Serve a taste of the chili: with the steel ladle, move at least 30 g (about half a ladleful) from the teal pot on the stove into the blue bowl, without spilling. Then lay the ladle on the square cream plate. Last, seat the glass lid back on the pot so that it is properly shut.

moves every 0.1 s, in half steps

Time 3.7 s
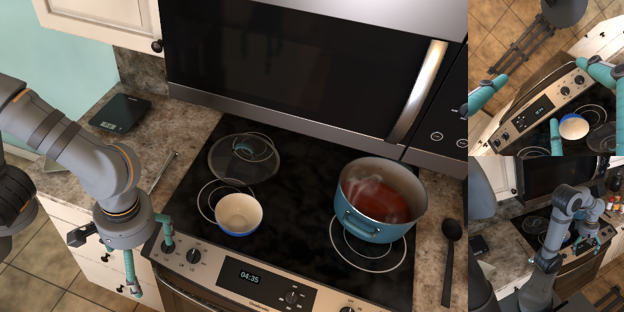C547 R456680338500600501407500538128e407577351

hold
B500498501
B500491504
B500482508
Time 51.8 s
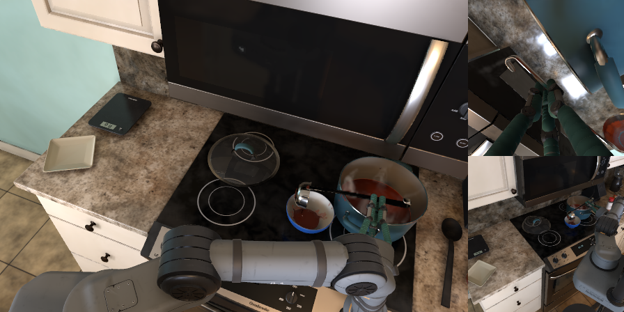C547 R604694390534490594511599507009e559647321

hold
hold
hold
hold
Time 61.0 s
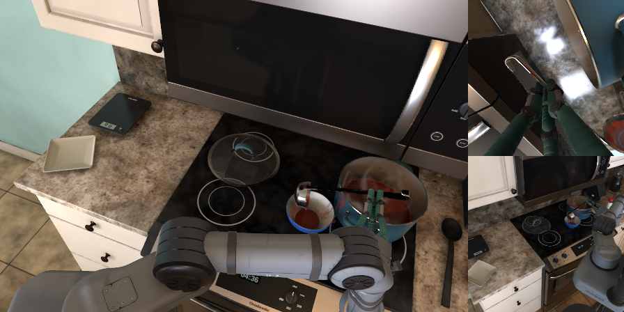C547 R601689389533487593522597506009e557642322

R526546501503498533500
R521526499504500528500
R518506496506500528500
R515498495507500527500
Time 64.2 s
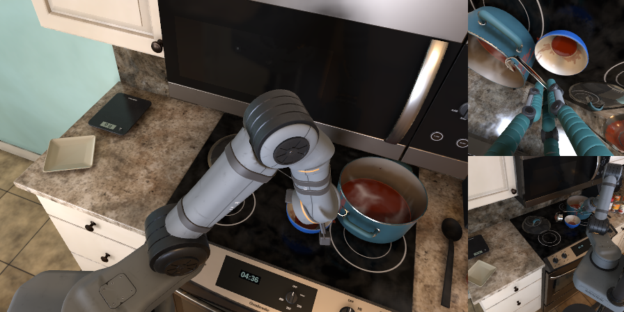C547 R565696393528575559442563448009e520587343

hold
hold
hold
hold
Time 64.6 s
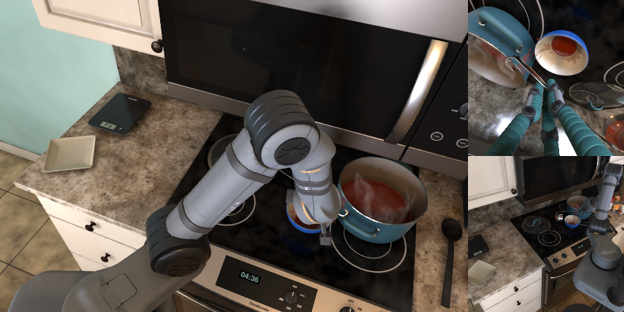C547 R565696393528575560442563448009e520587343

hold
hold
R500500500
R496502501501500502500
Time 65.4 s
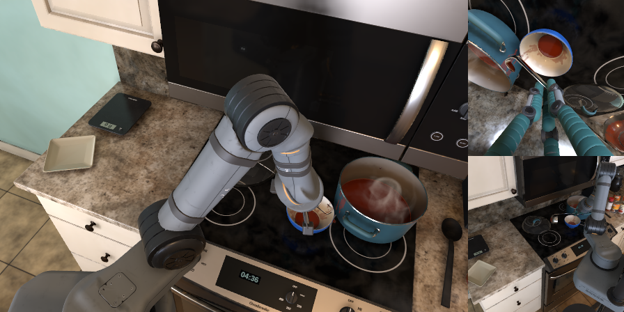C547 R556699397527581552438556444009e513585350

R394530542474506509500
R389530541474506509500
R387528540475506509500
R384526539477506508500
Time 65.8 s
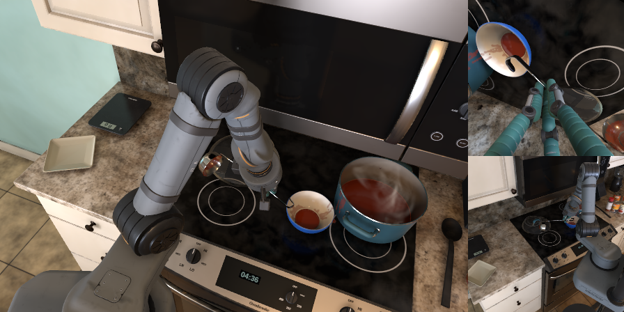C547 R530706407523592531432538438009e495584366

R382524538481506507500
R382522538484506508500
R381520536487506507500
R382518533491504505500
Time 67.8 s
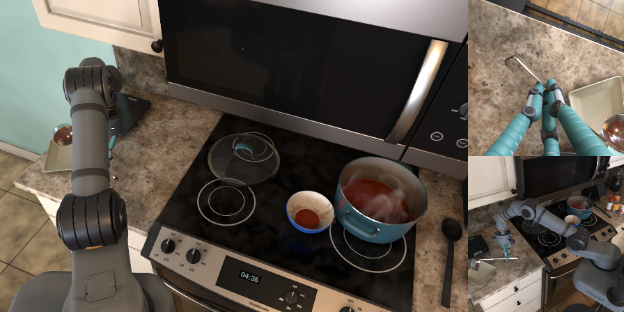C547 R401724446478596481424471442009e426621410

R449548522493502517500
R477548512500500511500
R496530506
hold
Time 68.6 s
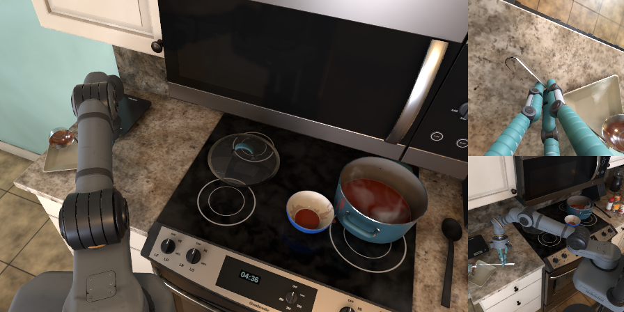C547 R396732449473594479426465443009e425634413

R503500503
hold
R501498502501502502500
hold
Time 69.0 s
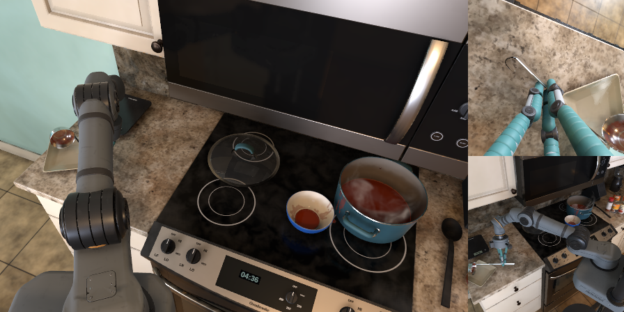C547 R396732449472594479425465443009e426634413

R499498503500500500500
hold
R499502498
R498504494
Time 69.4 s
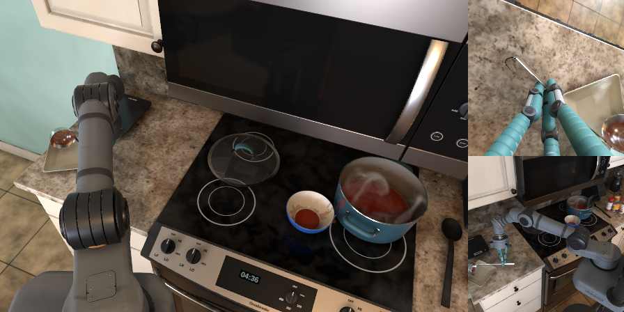C547 R396733449473594479425465443009e426635413

R497504492
R497504492
R497504492
R495506493
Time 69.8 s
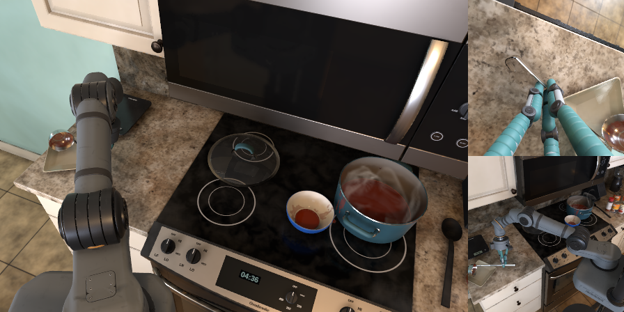C547 R395734447473594479425465443009e425633413

R497508492
R498508494
R499508496
R499510498
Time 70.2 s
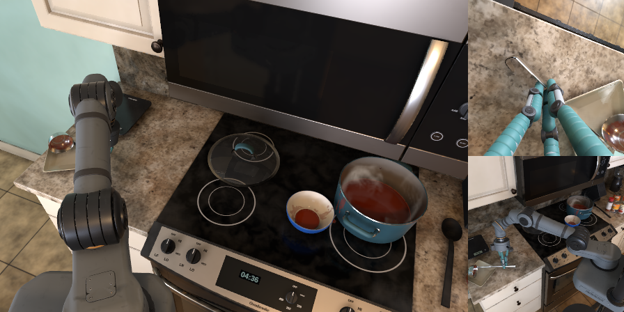C547 R395736446473594479425465443009e424634413

R499510498
R500508500
R500508500
R500498500
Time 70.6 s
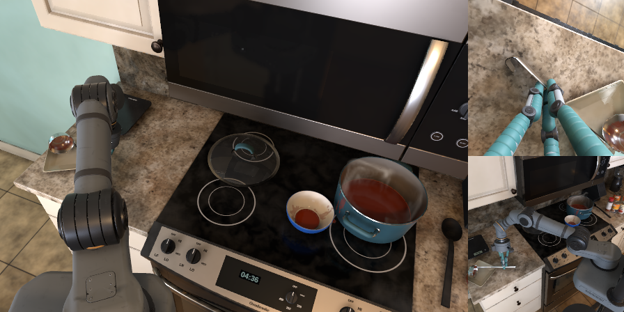C547 R395737446471594480426465443009e425634413

hold
hold
hold
hold
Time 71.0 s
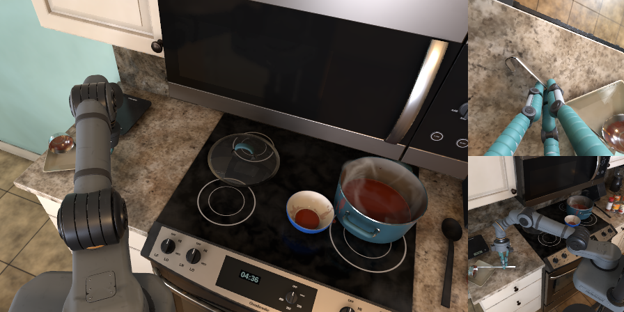C547 R395737446472594479425465443009e424634413

hold
R500500500500500500537
hold
hold
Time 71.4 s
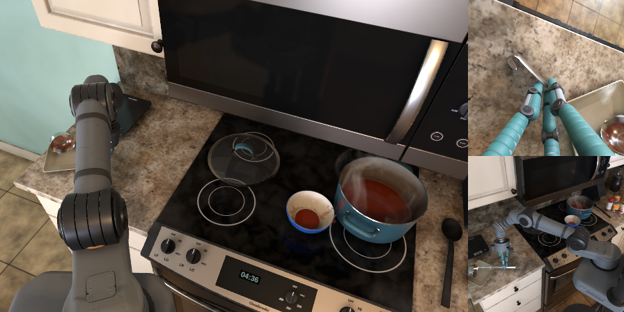C547 R395737446472594479425465443017e424634413

hold
hold
hold
hold
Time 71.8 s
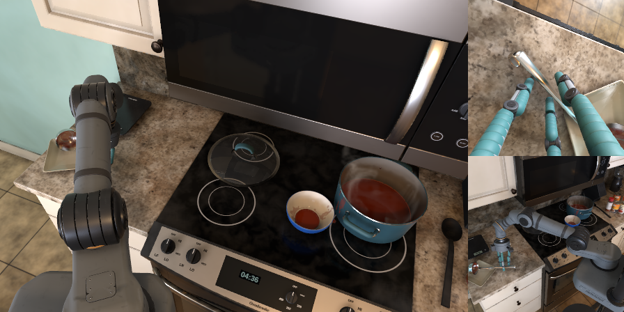C547 R395737446472594479425465443046e424634413

hold
hold
hold
hold
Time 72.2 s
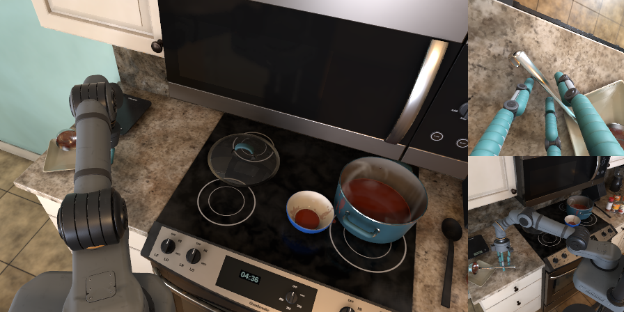C547 R395737446472594479425465443046e424634413

hold
R499500498
hold
hold
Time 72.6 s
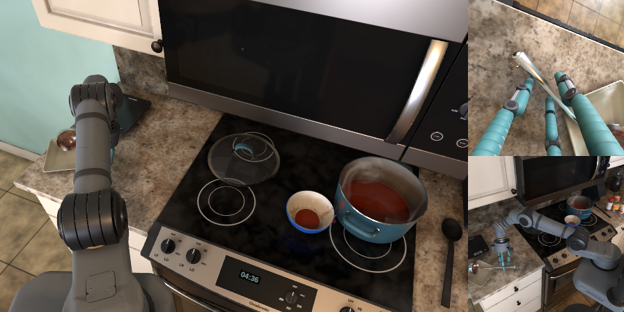C547 R395737446472594479425465443046e424634413

R506478504
R516452509499500498500
R531432508501498496500
R547426502504498492500
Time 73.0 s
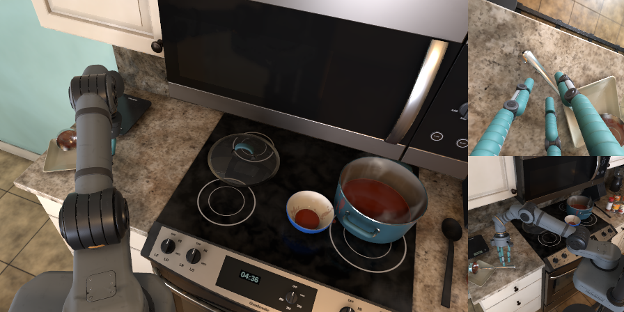C547 R398728447474594480425467443046e426628412

R570440488509494484500
R591460468512492474500
R605472454515490469500
R614478451515488469500
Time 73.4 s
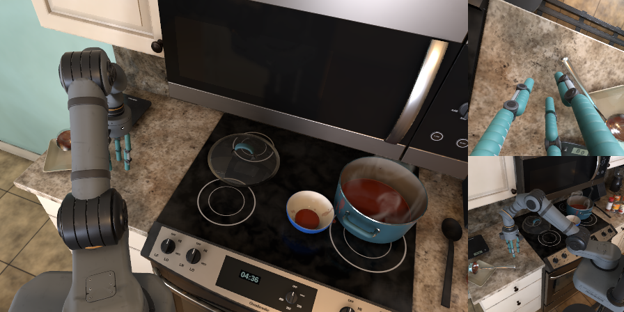C547 R420717439493599489425488436046e430608404

R618482450513486470500
R619484452510486473500
R619486454507486478500
R621486457504484482500
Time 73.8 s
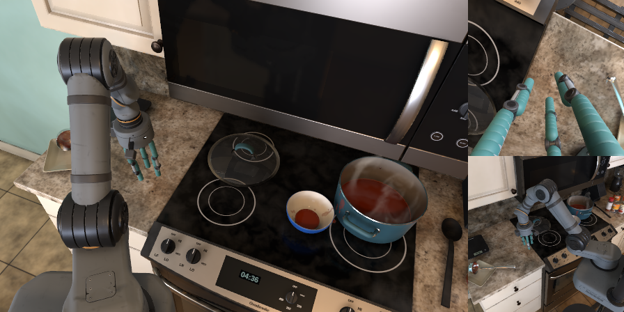C547 R443713430509600497430504429046e437595394

R621488459502484487500
R624490460497484491500
R624492460494484496500
R623492463493484498500
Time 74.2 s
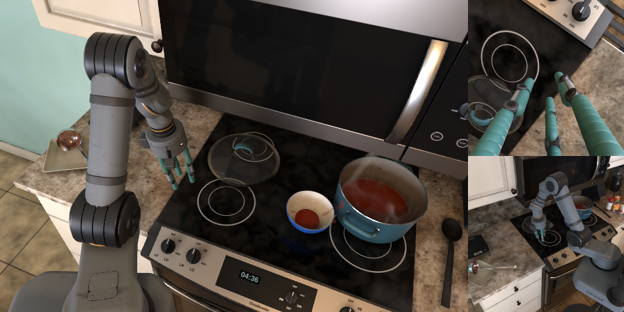C547 R469711420516599498440508420046e451589388

R621492464493484498500
R621490466495484498500
R621490466498484494500
R621490464500486494500
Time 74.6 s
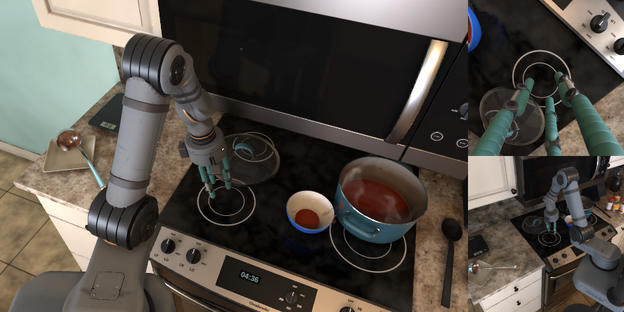C547 R496709412517598498451507413046e469588383

R621490464499488492500
R621488466501486491500
R620490466503486490500
R618494467502488489500
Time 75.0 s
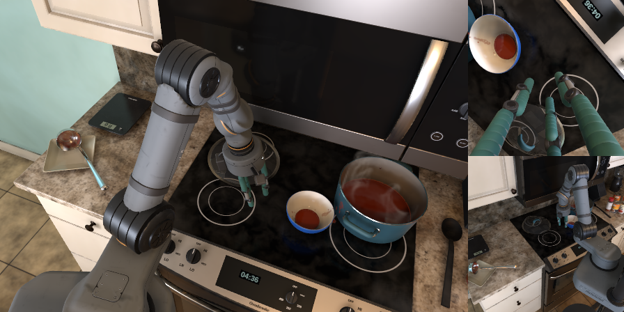C547 R526707403524597501462510408046e485587376

R609508472502490489500
R596526479503492490500e554526496
R568540489502494495500
R537542497
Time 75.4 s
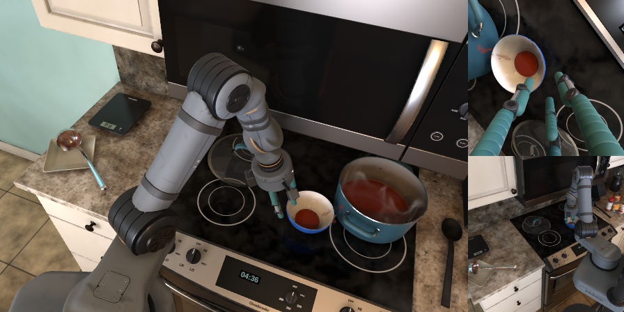C547 R544713398528596504468514406046e498592374

R518526502501500497500
hold
hold
hold
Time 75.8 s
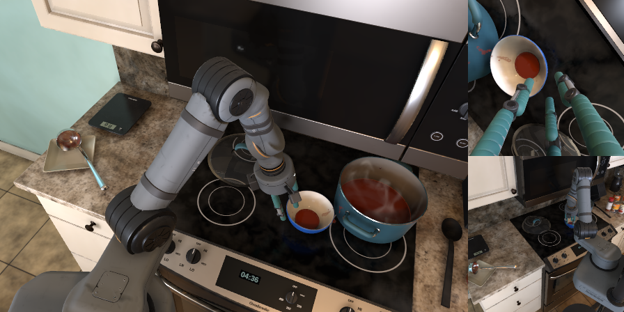C547 R545715399529596505468514406046e500594376

R504516501
R509534501
R510540503
R510540505
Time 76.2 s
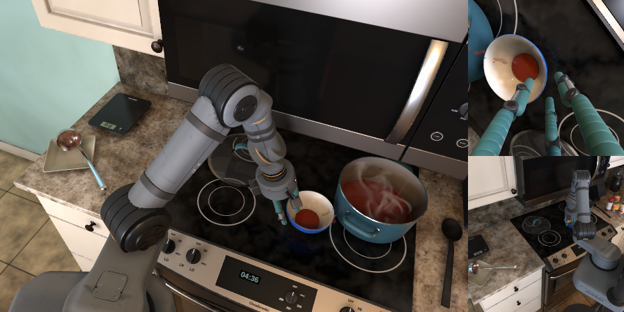C547 R546721399528596505468514406046e502599378

R511540502499500498500
R509534501
R504520501
hold
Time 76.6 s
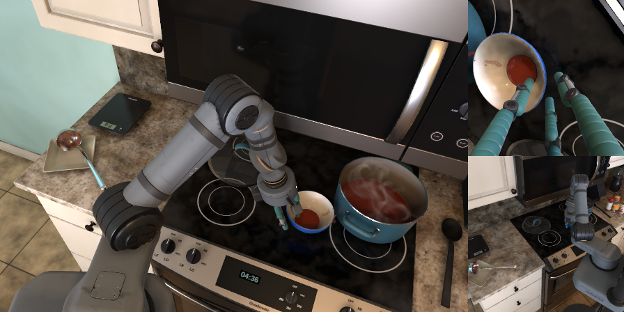C547 R548729399529596505468514406046e503606380

hold
hold
R500500500500500500460
R500500500500500500460
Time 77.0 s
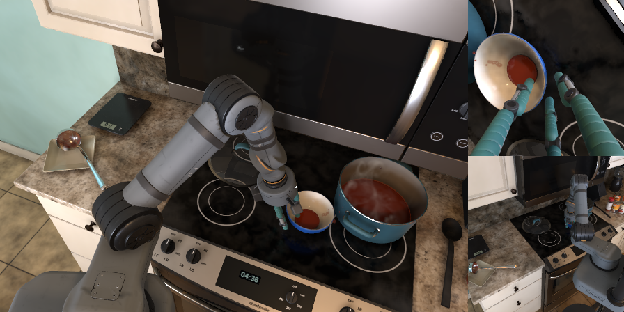C547 R548729399529596505468514406043e503606380

R500500500500500500460
R500500500500500500460
hold
hold
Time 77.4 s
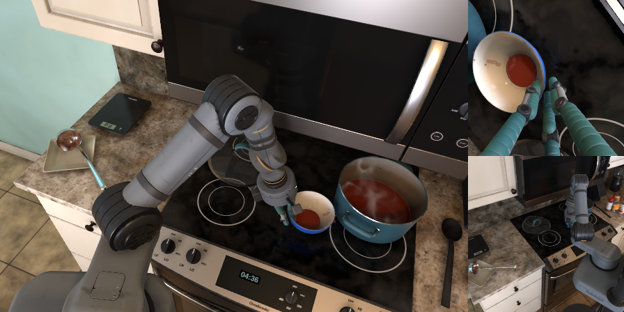C547 R548729399529596505468514406019e503606380

hold
hold
hold
hold
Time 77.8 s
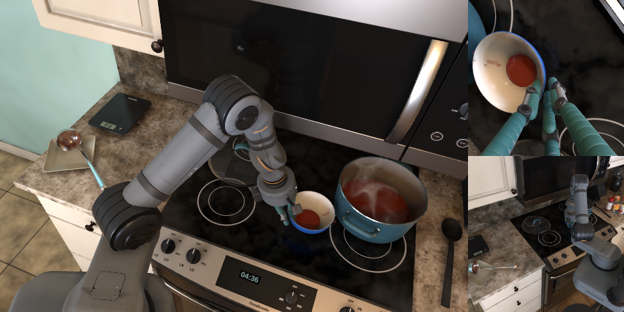C547 R548729399529596505468514406018e503606380

hold
hold
R498488501
R494478500
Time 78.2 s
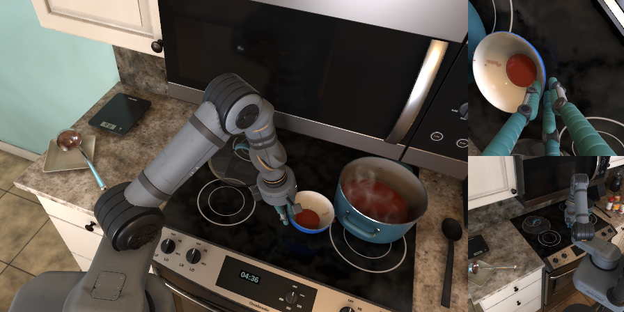C547 R548727399528596504468514406017e503605380

R496472499
R493472498
R496480499
hold
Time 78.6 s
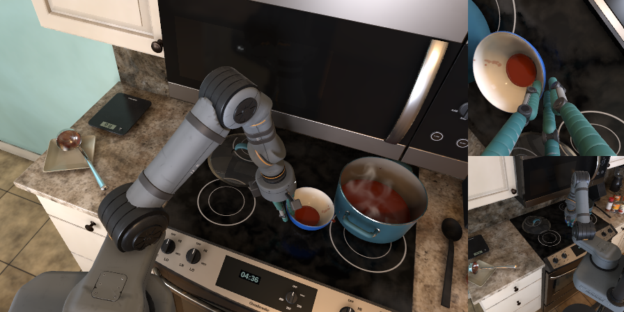C547 R546723399528596505468514406017e502601379

hold
R503496501501500497500
hold
R500496500
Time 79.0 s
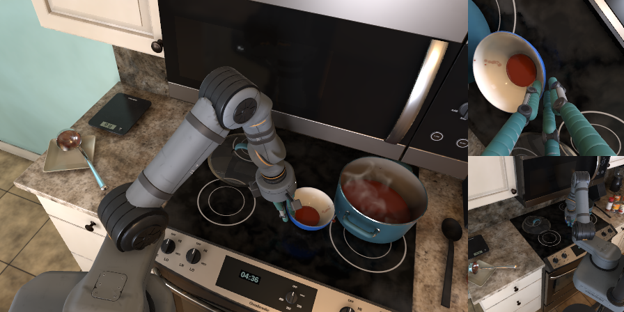C547 R547723399529596505468514406017e502601378

hold
hold
hold
hold
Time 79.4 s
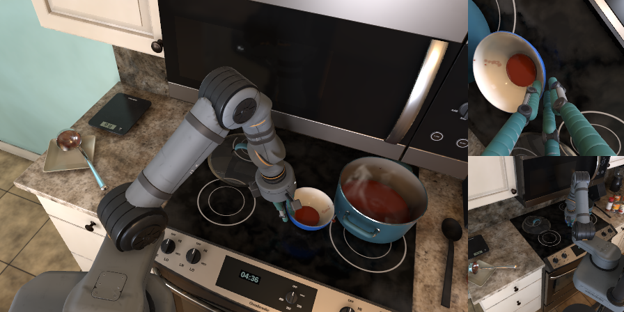C547 R546723399529596505468514406017e502601378

R503494501
hold
hold
hold
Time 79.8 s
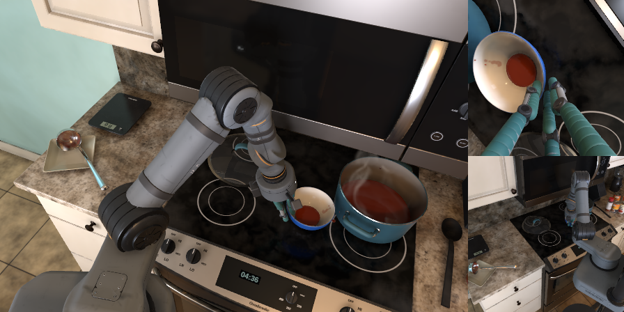C547 R547723399529596505468514406017e502601378

R501496502
hold
hold
hold
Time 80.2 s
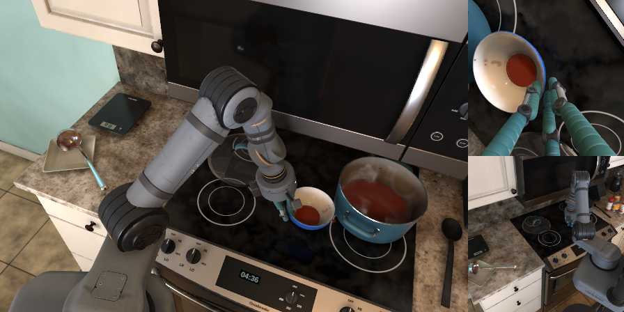C547 R547723399529596505468514406017e502601378

hold
R481496500501504497500
R460496499501506497500
R441494500499508496500
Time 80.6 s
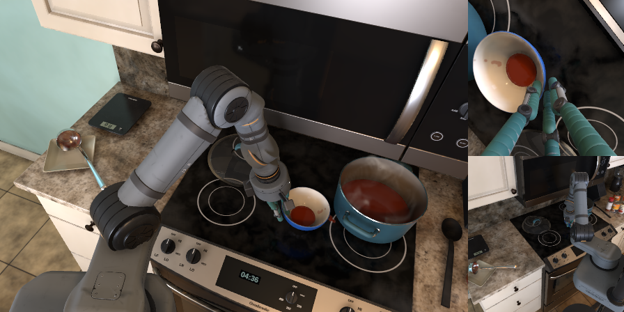C547 R541723399529596504465515407017e498601379

R430496499499510498500
R427496498499512498500
R428498496499512498500
R427498498501512497500
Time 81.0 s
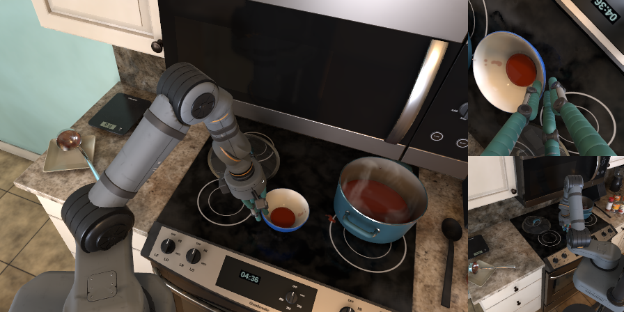C547 R527723399530595502458515410017e483600380

R425498497502512499500
R425496497500512500500
R427498498499510498500
R430500501499510498500
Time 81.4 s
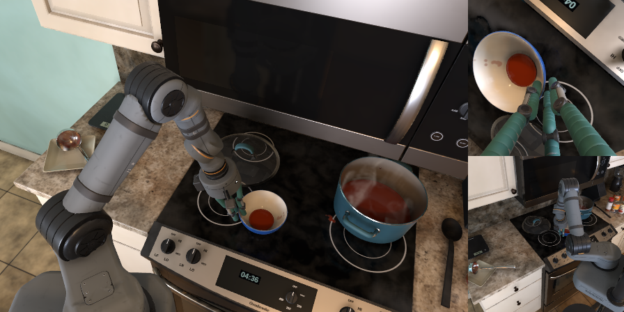C547 R510723398530595499450515415017e469600380

R434502500500510500500
R441506500500510500500
R449510499501508497500
R455512499499506498500
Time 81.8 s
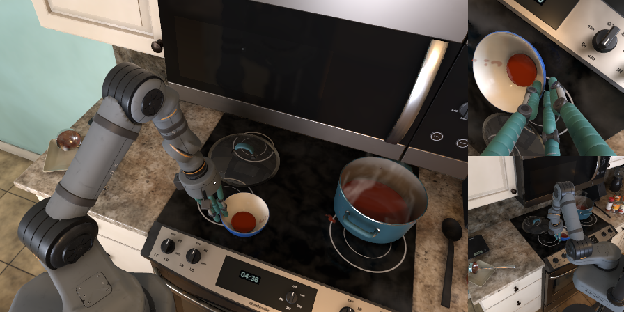C547 R497725399530595497444515418017e459601380

R461510497499504498500
R479506501500502500500
hold
hold
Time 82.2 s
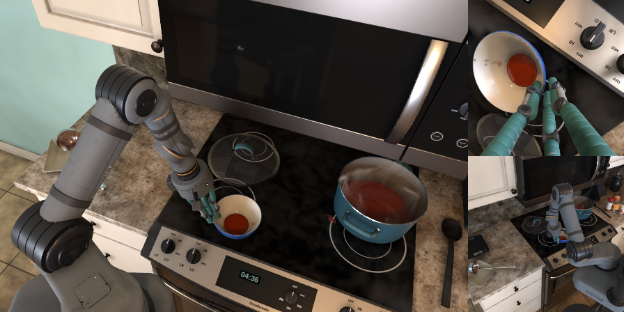C547 R492727398529596496442514420017e456602381

hold
hold
hold
R497498499
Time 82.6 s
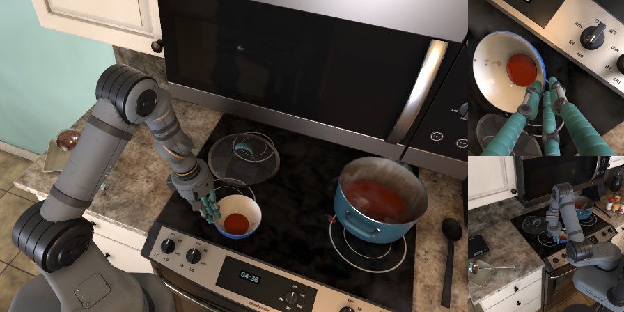C547 R492727398529596496442514420017e456602381

hold
hold
hold
hold
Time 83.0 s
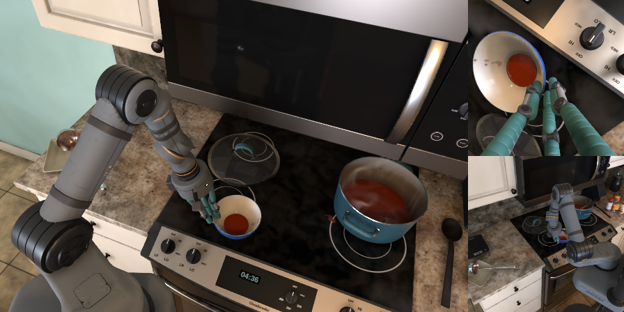C547 R492727398529596496442514420017e456602381

hold
hold
hold
hold
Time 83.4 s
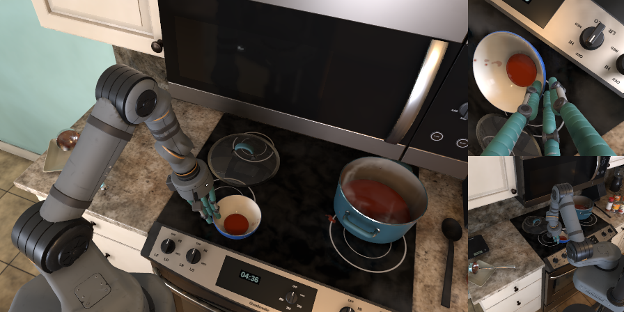C547 R492727398529596496442514420017e456602381

R500500500
R500502500
R500502500
R498502501
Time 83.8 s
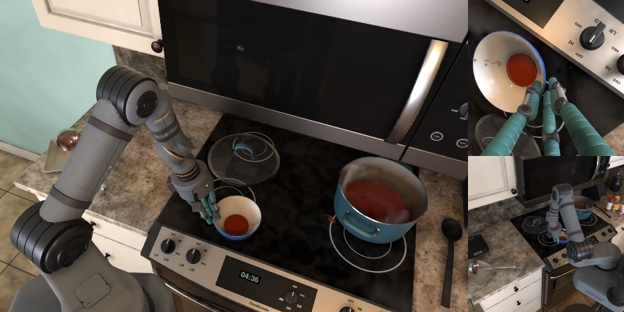C547 R492728398529596496442514420017e456603381

R498504501
R500504500
R500504500
R500504500
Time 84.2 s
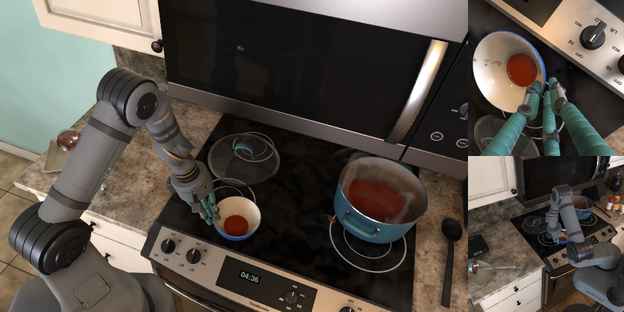C547 R492729398529596496442514420017e456604382

R500498500
hold
hold
hold
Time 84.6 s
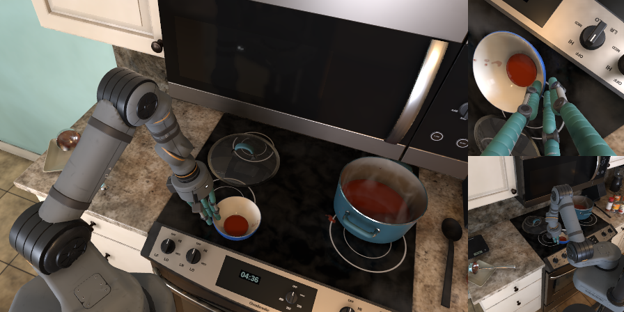C547 R492729398529596496442514420017e456604382

hold
hold
R500500500500500500529
hold
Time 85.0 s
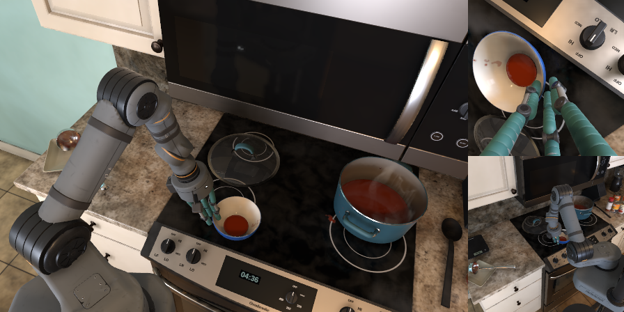C547 R492729398529596496442514420022e456604382

hold
hold
hold
hold
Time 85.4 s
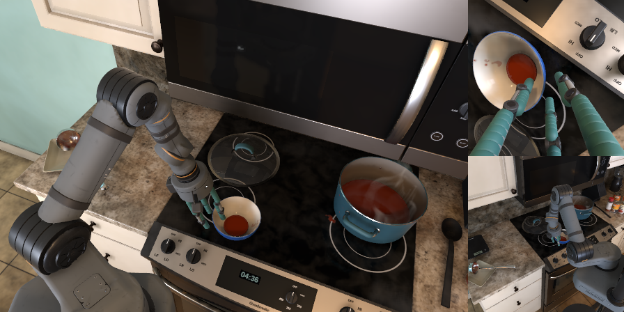C547 R492729398529596496442514420047e456604382

hold
hold
R494478500500500500512
R486456503
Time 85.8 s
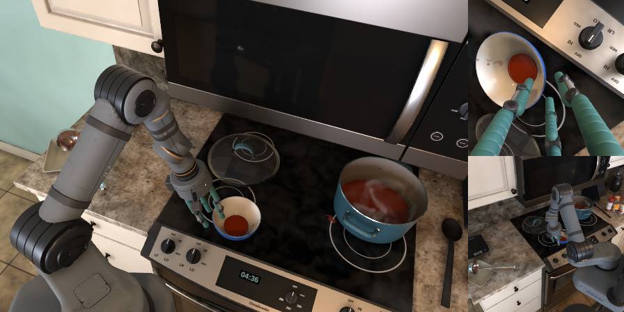C547 R491725398529596496442515420047e455602381

R482438510501500497500
R481432519500502494500
R487446543502502487500
R498470566503500480500
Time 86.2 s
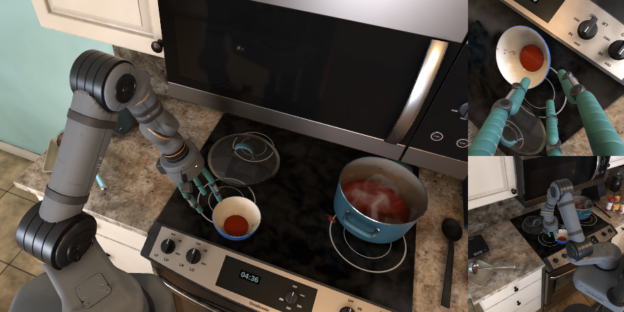C547 R488713405536593497443520420058e448594379

R507488591503500471500
R512498606503500465500
R513500614505500460500
R514500616506500458500
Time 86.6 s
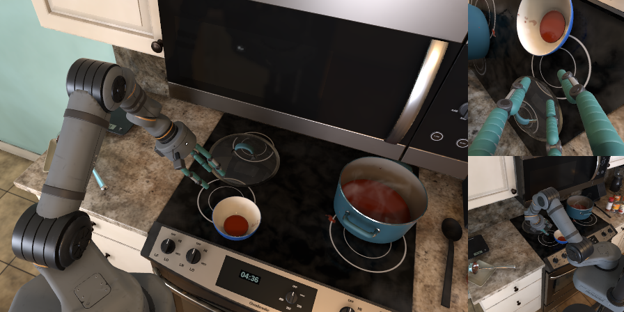C547 R491713425556583498449532421059e439605391

R514500616505500460500
R515500615505498460500
R517500615508494461500
R516500611509492465500
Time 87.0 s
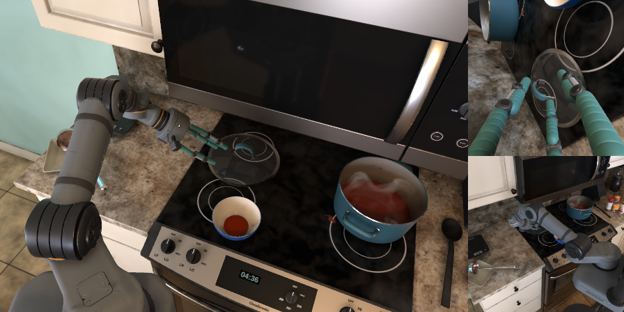C547 R495713453579561500463549421059e433626407

R523504600509492471500
R534512585508490476500
R543518557507492483500
R542520530
